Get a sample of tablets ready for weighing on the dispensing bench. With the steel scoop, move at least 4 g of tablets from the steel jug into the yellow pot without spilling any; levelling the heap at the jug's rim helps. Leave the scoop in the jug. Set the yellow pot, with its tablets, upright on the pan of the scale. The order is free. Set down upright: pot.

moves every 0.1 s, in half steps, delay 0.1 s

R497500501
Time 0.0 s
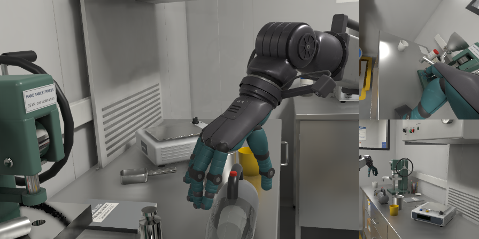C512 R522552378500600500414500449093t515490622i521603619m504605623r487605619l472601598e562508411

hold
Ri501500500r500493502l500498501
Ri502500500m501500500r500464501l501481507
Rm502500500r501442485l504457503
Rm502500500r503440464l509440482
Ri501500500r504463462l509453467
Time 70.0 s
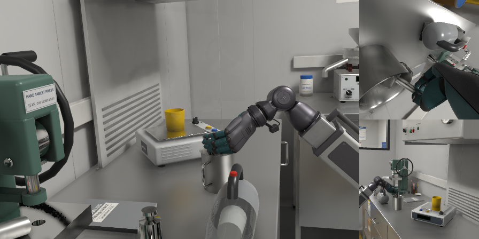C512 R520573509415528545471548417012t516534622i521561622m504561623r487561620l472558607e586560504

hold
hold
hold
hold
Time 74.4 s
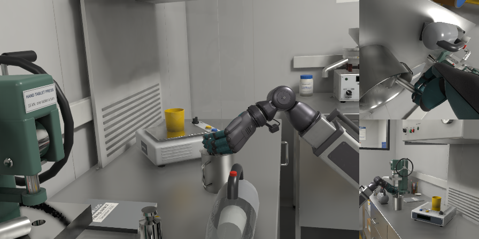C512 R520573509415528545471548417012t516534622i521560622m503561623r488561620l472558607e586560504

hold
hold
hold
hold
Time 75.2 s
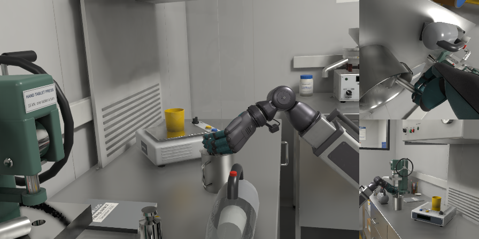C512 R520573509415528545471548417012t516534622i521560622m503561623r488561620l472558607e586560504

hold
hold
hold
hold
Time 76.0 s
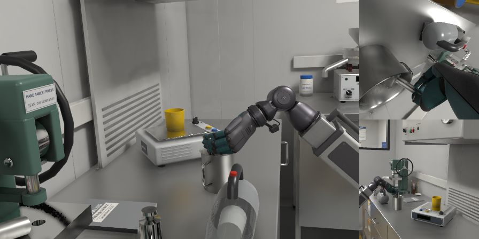C512 R520573509415528545471548417012t516534622i521560622m503561623r488561620l472558607e586560504

hold
hold
hold
hold
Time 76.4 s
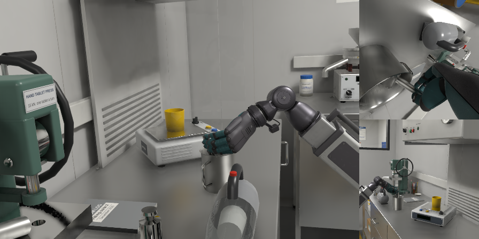C512 R520573509415528545471548417012t516534622i521560622m503561623r488561620l472558607e586560504

hold
hold
hold
hold
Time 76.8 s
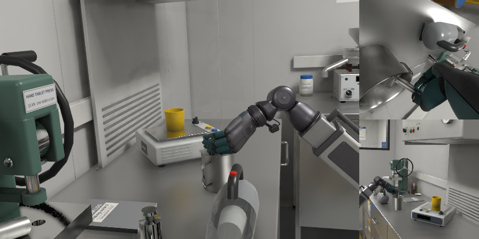C512 R520573509415528545471548417012t516534622i521560622m503561623r488561620l472558607e586560504

Rt502519493r500495498
hold
hold
hold
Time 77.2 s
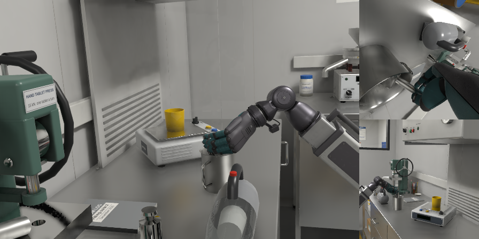C512 R520573509415528545471548417012t516533622i521560622m504560623r487560619l472558607e586560504

hold
hold
hold
hold
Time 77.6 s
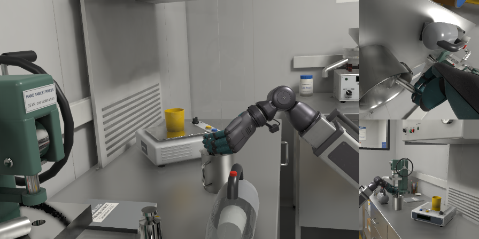C512 R520573509415528545471548417012t516533622i521560622m504560623r487560619l472558607e586560504

Rt502520492r500497499
hold
hold
hold
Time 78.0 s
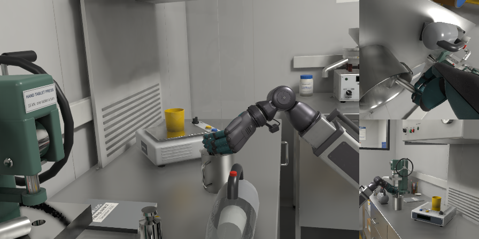C512 R520573509415528545471548417012t516533622i521560622m504560623r487560619l472558607e586560504

hold
hold
hold
hold
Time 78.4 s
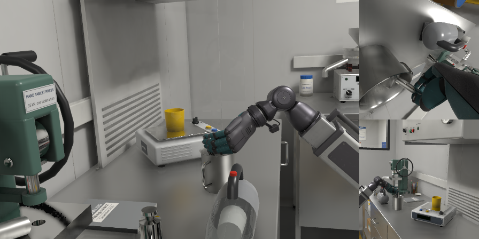C512 R520573509415528545471548417012t516533622i521560622m504560623r487560619l472558607e586560504

hold
hold
hold
hold
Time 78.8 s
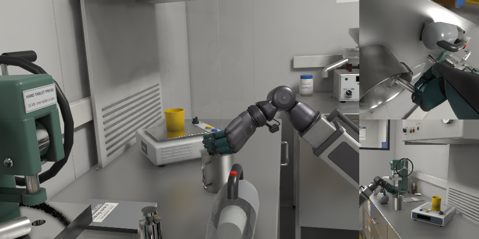C512 R520573509415528545471548417012t516533622i521560622m504560623r487560619l472558607e586560504

hold
hold
hold
hold
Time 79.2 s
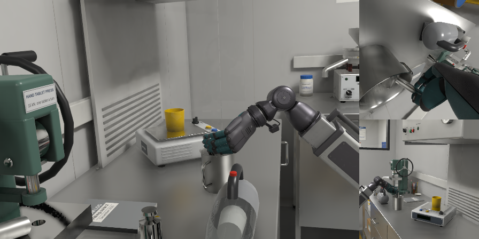C512 R520573509415528545471548417012t516533622i521560622m504560623r487560619l472558607e586560504

hold
hold
hold
hold
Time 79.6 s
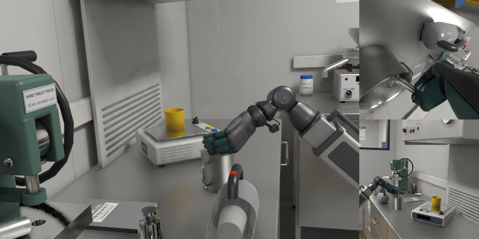C512 R520573509415528545471548417012t516533622i521560622m504560623r487560619l472558607e586560504

hold
hold
Rt501520492r501497499
hold
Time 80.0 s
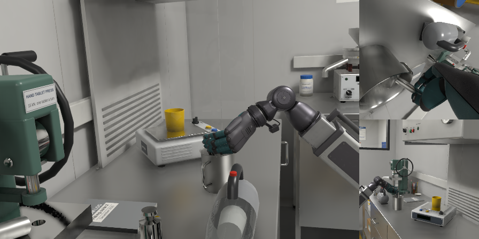C512 R520573509415528545471548417012t516533622i521560622m504560623r487560619l472558607e586560504

hold
hold
hold
hold
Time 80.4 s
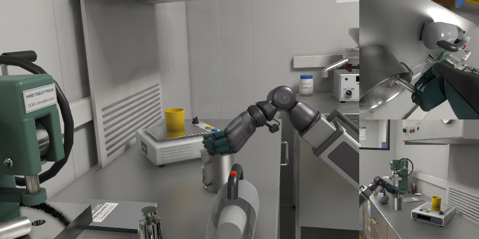C512 R520573509415528545471548417012t516533622i521560622m504560623r488560619l472558607e586560504

hold
hold
hold
hold
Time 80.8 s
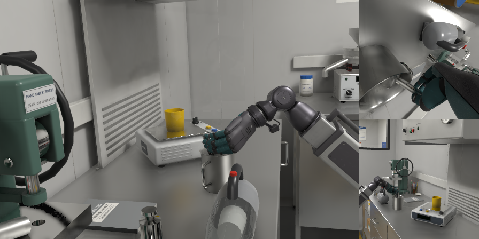C512 R520573509415528545471548417012t516533622i521560622m504560623r488560619l472558607e586560504

hold
hold
hold
hold
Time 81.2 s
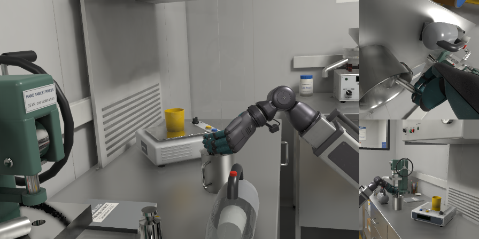C512 R520573509415528545471548417012t516533622i521560622m504560623r488560619l472558607e586560504

hold
hold
hold
hold
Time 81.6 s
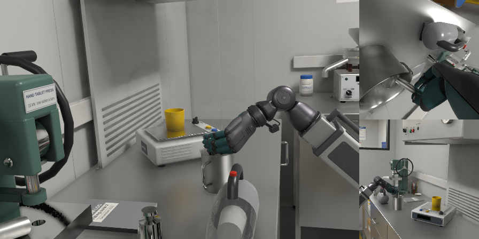C512 R520573509415528545471548417012t516533622i521560622m504560623r488560619l472558607e586560504

hold
hold
hold
hold
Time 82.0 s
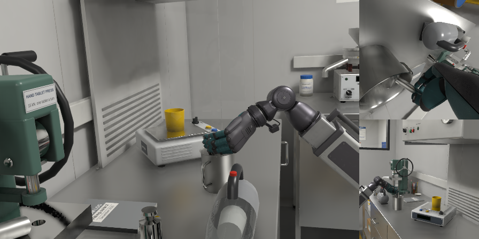C512 R520573509415528545471548417012t516533622i521560622m504560623r488560619l472558607e586560504

hold
hold
hold
hold
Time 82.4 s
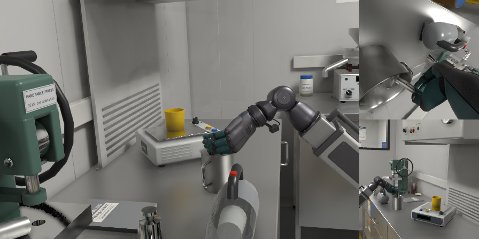C512 R520573509415528545471548417012t516533622i521560622m504560623r488560619l472558607e586560504

hold
R503500499497494501500
R508500501496486505500
R510500502496484505500
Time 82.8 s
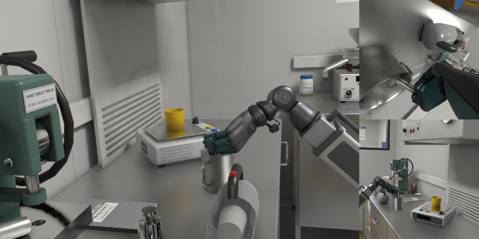C512 R521573509414528543474547416012t515533622i521560622m504560623r488560619l472558607e587560505

R509500504496484505500
R507500503496484505500
R509500504496484505500
R509500504495484502500
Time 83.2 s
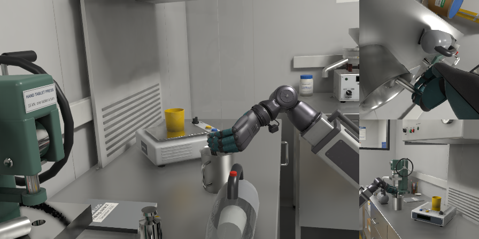C512 R523573510408525531482544412012t515533622i521560622m503560623r488560619l472558607e589562510

R508500501495484502500
R506500501497484503500
R505502502496482505500
R505502502494482504500
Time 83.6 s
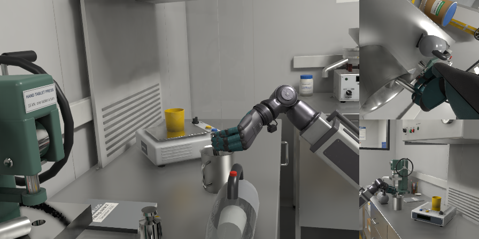C512 R525573510405524519492541409012t515533622i521560622m503560623r488560619l472558607e591563516

R505500502492484503500
R504500502490488502500
R504498502487490501500
R502498501485492500500
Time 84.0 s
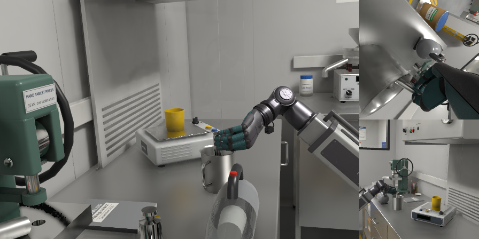C512 R526573510403522507501535406012t514533622i521560622m503561623r488561619l472558607e591564521

R500498504484494502500
R500498504482494501500
R500496504482496501500t504521492i499493498
R500496504482496501500
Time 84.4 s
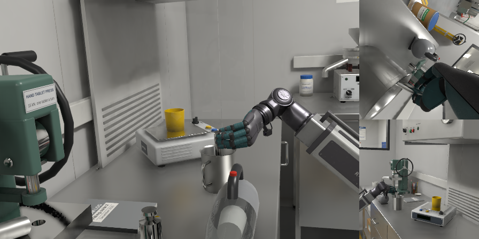C512 R527572511403522500505524403012t514533622i521559622m503561623r488562620l472558607e590566526

R498498504484498502500
R498500504489500500500
hold
hold
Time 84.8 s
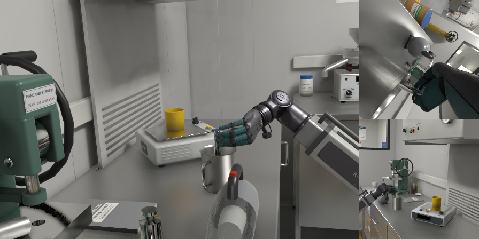C512 R527572512402522497506515401012t513532622i520558622m504561623r488562620l472558607e590568529

Rt506522491
hold
hold
R497500497
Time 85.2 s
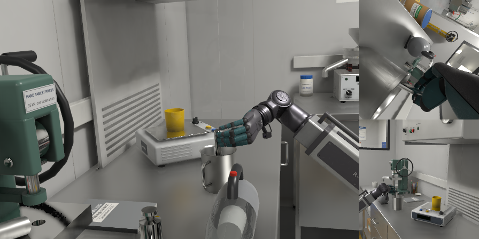C512 R527572512402522497506515401012t514532622i520559622m504561623r488562620l472558607e590568529

R498500495
hold
hold
hold
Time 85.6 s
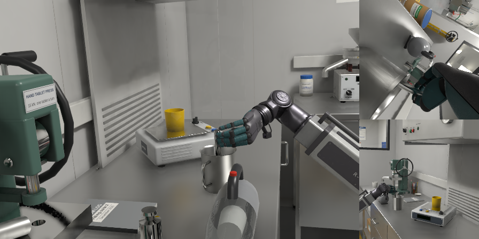C512 R527571511402522497506515401012t514532622i520559622m504561623r488562620l472558607e590568529

Rt507522491m501492497
hold
hold
hold
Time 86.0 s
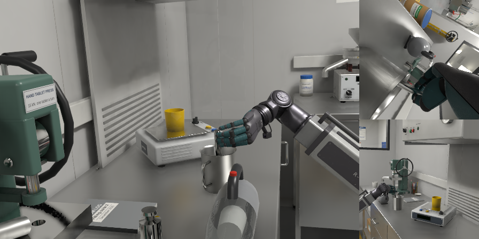C512 R527571511402522497506515401012t514533622i520559622m504561623r488562620l472558607e590568529

hold
R498500499508500501500
R499498497519500502500
R499492497523502502500
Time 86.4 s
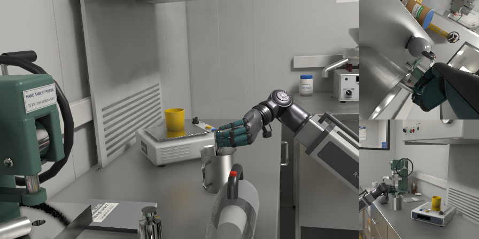C512 R527571511402521498506519402012t515533622i520559622m504561623r488561620l472558607e590567529

R497490497523504503500
R497492497520504504500
R497496497518504504500t502520492i500490497
R499500497512504503500t501520492i500488497m500492496
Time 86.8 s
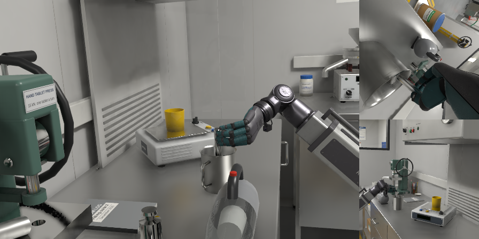C512 R527570511402519504503535406011t519535622i520562622m504560623r488558619l472558607e591563525

hold
Rt499519493
hold
hold
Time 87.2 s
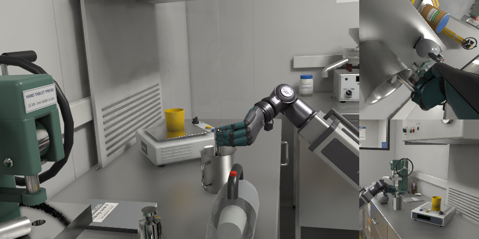C512 R527570511402518506501538408011t519534622i521561622m504559622r488557618l472558607e592563523

hold
Rt498520491i500489497m501494498
hold
hold
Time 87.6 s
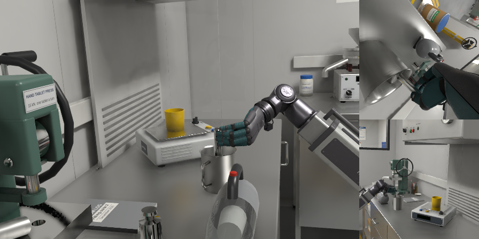C512 R527570511402518506501538408011t519534622i521561623m504559622r488557618l472558607e592563523

Rt497519492m500493497
hold
hold
hold
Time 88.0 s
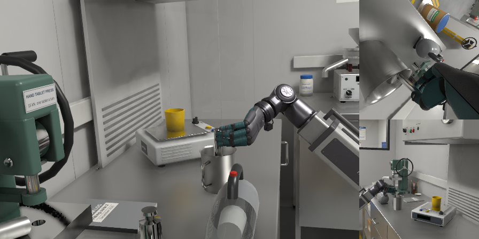C512 R527570511402518506501538408011t518535622i521562623m504560623r488558618l472558607e592563523

hold
hold
hold
Rt496519492
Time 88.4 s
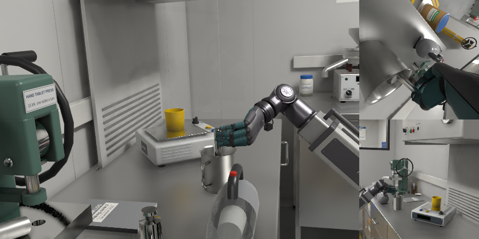C512 R527570511402518506501538408011t518535622i521562623m504560623r488558618l472558607e592563523

hold
hold
hold
hold
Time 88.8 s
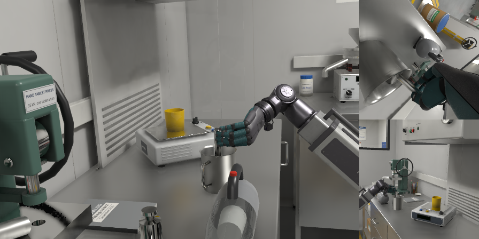C512 R527570511402518506501538408011t517535622i521562623m504560623r488558619l472558607e592563523

hold
R500500496509498500500t496518492i499488497
R501502492515496500500
R500506491518496499500
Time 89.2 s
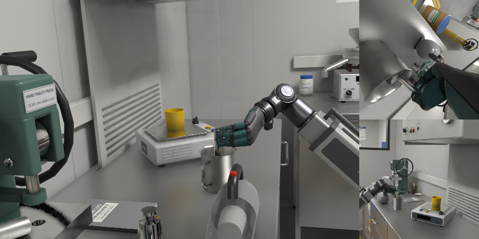C512 R527570511402517505502542409011t517535622i521561622m504560623r488558619l472558607e592563523

R498510490516498498500
R499512493
R498512495504500500500
R499508497500500500500
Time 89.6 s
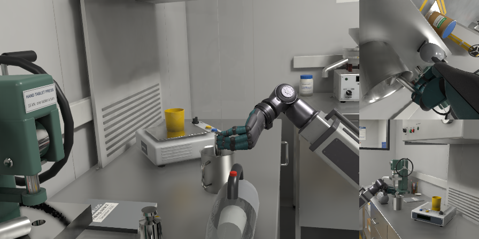C512 R527572509402517506504549413011t516534622i521560622m504560623r488558619l472558607e591563520

R498504499496500500500t496519493i500491498m501494498r500498499
R500502500491500500500
R500500500489498500500
R499500502489498500500t497518493i500492498
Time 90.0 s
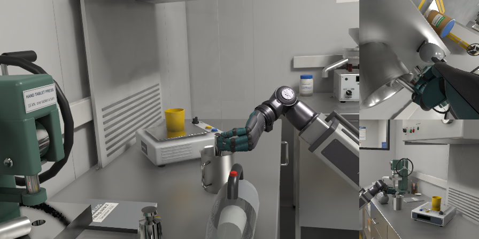C512 R528573509402517505504546411011t515534622i521560622m505560623r488559619l472558607e592564521

R499500502487498501500t497517493i500493498
R499498502485498500500t497516494i500494499m500495498
R499498502485498500500t498515494i500495499r501498499
R497498501486496502500t499514495i499496499
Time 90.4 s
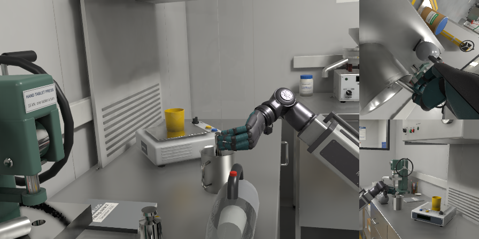C512 R528572510402518502505537407012t514533622i522559622m504560623r488560619l472558607e592566523

R500498500486498502500t499513495
R500498500491498500500i500497499m500495498r500497499
hold
R496500498500500500500t500515495i500495499
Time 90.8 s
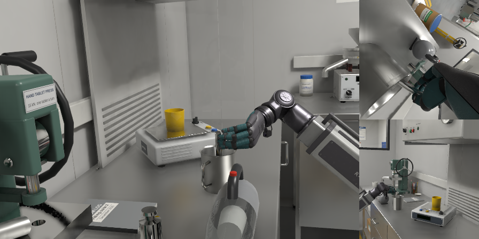C512 R528572510401517498507529405012t514533622i521560622m504560623r488560619l472558607e592567526

Rt501516494m500494498
R498500499
hold
hold
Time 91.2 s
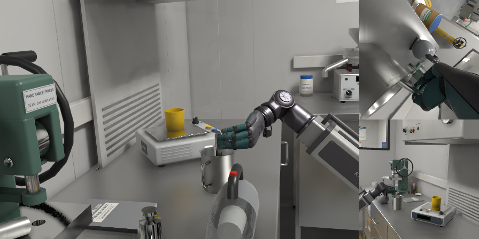C512 R528572510401517499506529405012t514533622i521560622m504560623r488560619l472558607e591567526

hold
hold
hold
R498500499493500501500
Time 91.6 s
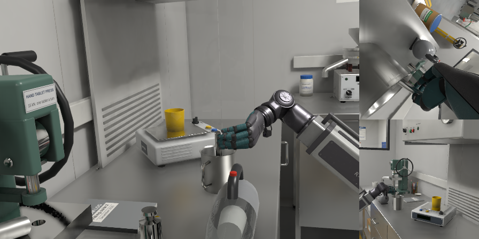C512 R528572510401517499506529405012t514533622i521560622m504560623r488560619l472558607e592567526

R499498502488498501500t502515495
R499498502487498501500
R499498502488498501500
R499498502488500501500
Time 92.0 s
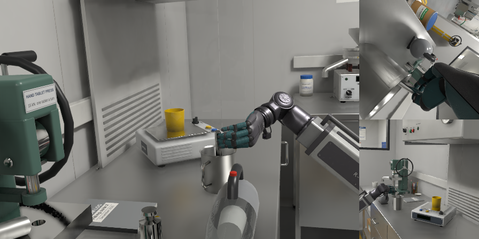C512 R528572510401516496507522403012t514533622i521559622m504560623r488560619l472558607e591569528

R500498500488500501500t502514495i500497499m500495498
R500500500490498502500
R498500499491498500500
R497500501491500500500i499498499
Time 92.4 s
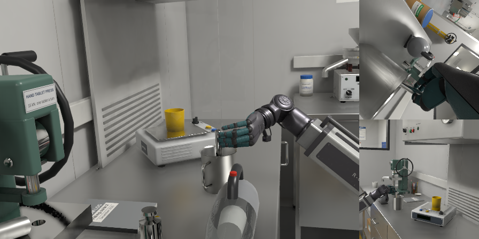C512 R528571511401514495508515401012t514533622i522559622m504560623r488561619l472558607e592571529

R499500502493500501500t503513495
R500500504496500500500
R498498505t504515495i500497499r500496498
R498498505t504517494i500496499
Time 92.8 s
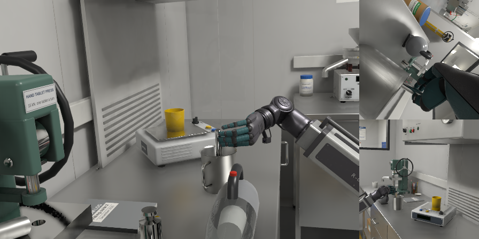C512 R528571512401514494508511401012t514533622i521559622m504561623r488561619l472558607e592572530

R498498504503500499500t504519493i500494499m500494498
Rt505521492i500493498m500493497
R500500500504500500500t505521491
R500500500502500501500t504522492i499491498m501491497l501498500
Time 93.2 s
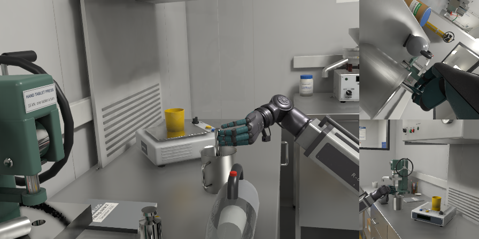C512 R528571512401514494508512401012t515534622i521559622m503560623r488560618l472558607e592571531

R498500499
Rt504522491
Rt504520492i500492498r501498499l500499500
Rt503517494i500495499m500493497
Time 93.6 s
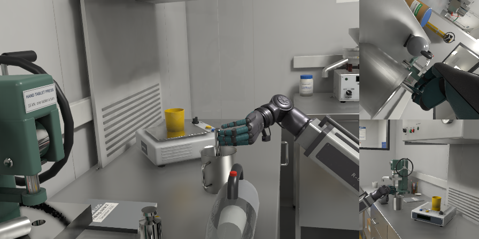C512 R528571513401514494508513401011t515534623i521559622m504560624r488560618l473556607e592571531

Rt503514495i500496499r500499500
Rt502513496i500497499m500494497
Rt502511497i500498500m500495498r499500500
Rr500499500
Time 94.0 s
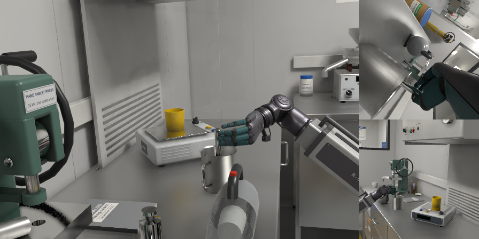C512 R528571513401514494508513401012t515533623i521559622m504560624r488560618l472556607e592571531

Rt502510497i500499500
Rt502509497r501500500
hold
Rt502508497m501495498
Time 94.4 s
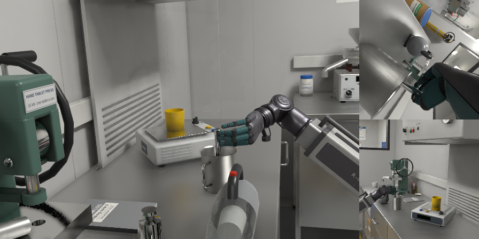C512 R528571513401514494508513401012t515533623i522560622m503560624r488560618l472556607e592571531

hold
Rt502510497r499500500
Rt502512496i499497499m500494498
Rt502514495i499496499
